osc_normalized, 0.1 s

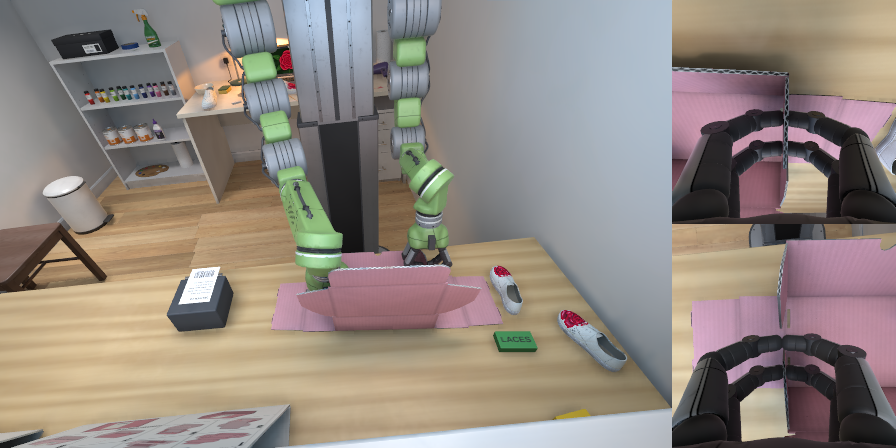R 490 -64 64, -37 2 -93, 7 100 0, 0, tips 19 -8 130, 18 5 130, -18 8 130, -18 -7 130. L 449 174 46, 17 -1 -99, 7 100 0, 0, tips 19 7 130, 18 -6 131, -18 -7 130, -18 8 130. Base. Camera 983 -28 683, -77 -1 -64, 6 99 -9

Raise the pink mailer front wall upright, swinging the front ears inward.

[0.000, 0.000, 0.000, 0.000, 0.000, 0.000, 1.00, 0.000, 0.000, 0.000, 0.000, 0.000, 0.000, 0.000, 0.000, 0.000, 0.000, 0.000, 0.000, 0.019, -0.001, -0.018, 0.005, 0.130, 0.000, 1.00, 0.000, 0.000, 0.000, 0.000, 0.000, 0.000, 0.000, 0.000, 0.000, 0.000, 0.000, 0.000, 0.000, 0.000, 0.000]
